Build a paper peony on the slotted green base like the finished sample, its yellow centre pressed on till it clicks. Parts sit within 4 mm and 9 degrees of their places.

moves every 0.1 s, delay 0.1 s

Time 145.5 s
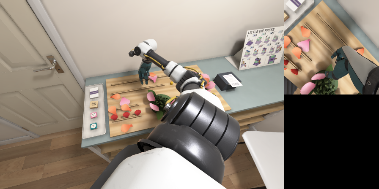C553 R509644387511573432470568567035t515513625i515581626m506544574r490540566l479539560e555592335 E447553

R536502529512528488500
R536501528512529488500
R537501528513529489500
R537501527514529489500
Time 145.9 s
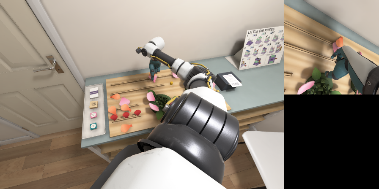C553 R523645400498582443511557582035t515513625i515581626m506544574r490540566l479539560e561587335 E447553

R540501526514529490500
R540500524515529491500
R540500523515529491500
R540500522516529492500
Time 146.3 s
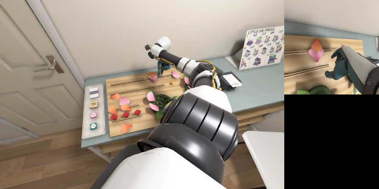C553 R539647411490593464552536578035t514513625i515581626m506544574r490540566l479539560e565583334 E447553

R540500519517528493500
R542499518518528493500
R542500516518528494500
R542502515519528495500
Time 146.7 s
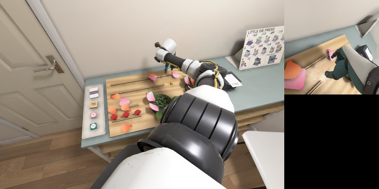C553 R556648421490599491581513557035t514513625i515581626m506544574r490540566l479539560e567583333 E447553

R541507512519526495500
R537512509518523496500
R522518505512514498500
R508520501505506499500
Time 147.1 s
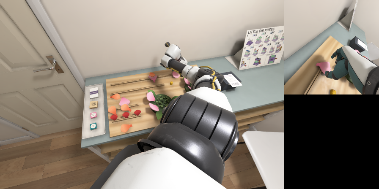C553 R570653427496599516595499531035t514513625i515581626m506544574r490540566l479539560e564590331 E447553

R500514499
hold
hold
hold
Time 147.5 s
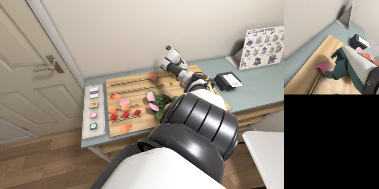C553 R571657427496599517595498530035t514513625i515581626m506544574r490540566l479539560e560594331 E447553

hold
R499498497
hold
R499497497
hold
